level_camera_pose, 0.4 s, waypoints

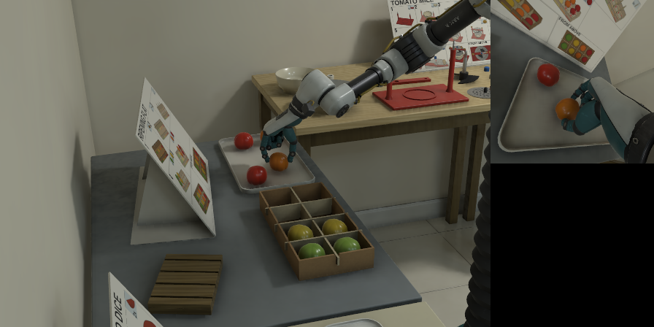R 57 708 1569, 1 100 0, -99 1 12, 28, tips 15 17 124, 15 76 125, 6 43 65, -9 41 57, -21 40 52. Base. Camera 749, -2 42 91, 100 5 0
R514677642501600500401501512028t500500500i500500500m500500500r500500500l500500500 B500500500

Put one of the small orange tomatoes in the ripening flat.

R514667642501600500401501513014t500511498i501488498m500501498r499502499
